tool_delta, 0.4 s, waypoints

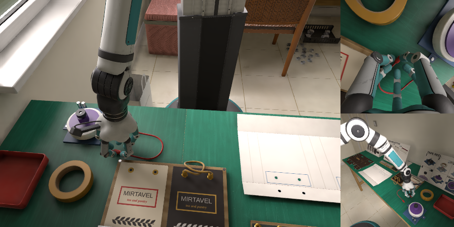R -170 585 381, -14 99 -2, 49 9 87, 28, tips 0 -22 147, 21 -7 147, 13 17 147, -13 18 147, -21 -7 147. Base. Camera 615, -3 76 65, 100 3 0

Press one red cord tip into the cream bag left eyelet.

R500501516501500500501i500500500m500500500r499501501l499500500 B500500500
